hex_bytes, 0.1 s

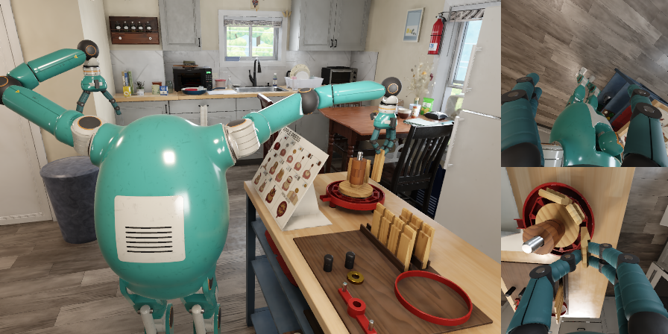R 498 382 1171, 0 100 0, 94 0 34, 4, tips 0 -10 145, 12 11 146, -12 10 146. L -591 267 1255, 0 100 0, 76 0 65, 126, tips 0 75 145, 12 -74 147, -12 -74 147. Base. Camera 605, 0 36 93, 100 -1 0

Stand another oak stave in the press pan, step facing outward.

81680584D7F281083CFFF800800800800800800800800800800800800800800800000800800800800800800800800800800800800
